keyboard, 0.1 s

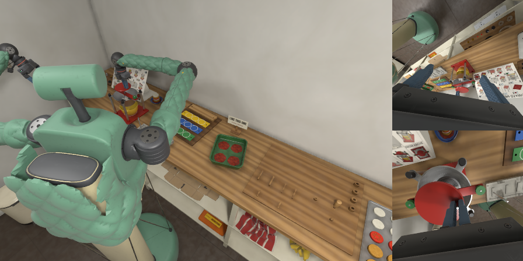R -516 820 1297, 0 100 0, 81 0 -59, 7. L -974 677 1156, 42 90 5, -12 0 99, 110. Base. Camera 1098, -1 70 71, 100 1 0

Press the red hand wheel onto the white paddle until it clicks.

R> x7
